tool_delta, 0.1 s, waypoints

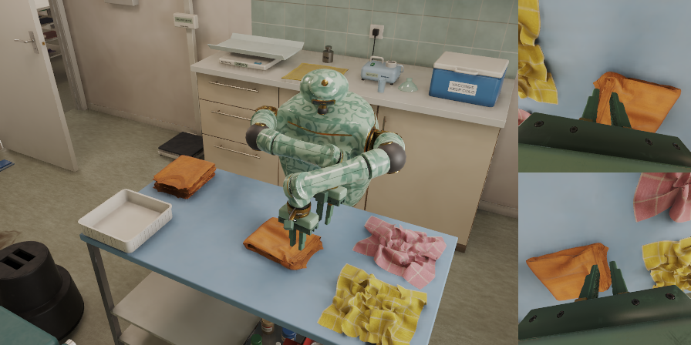R 191 888 1156, -8 99 -12, 80 -1 -60, 20. L 100 904 1054, 0 100 0, -80 0 60, 20. Base. Camera 1001, -1 52 85, 100 2 0

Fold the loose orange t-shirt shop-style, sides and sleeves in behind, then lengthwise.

R500500500 L500500500 B502433501
